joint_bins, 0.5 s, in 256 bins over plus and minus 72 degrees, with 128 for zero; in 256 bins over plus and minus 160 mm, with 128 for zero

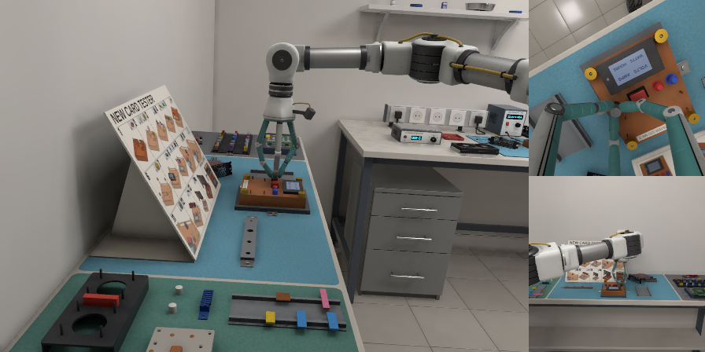R joints 105 55 -106 61 -81 86 143, 641 -434 56, 0 0 -100, 74 68 0, 9, tips 0 -11 198, 6 6 198, -14 3 199. Torso joints 297. Base. Camera 486 633 398, 16 -94 -31, -98 -19 6

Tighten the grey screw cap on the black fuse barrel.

128 128 129 128 128 128 152 0 128 128 128 128 127 128 130 131 128 128 128 128 128
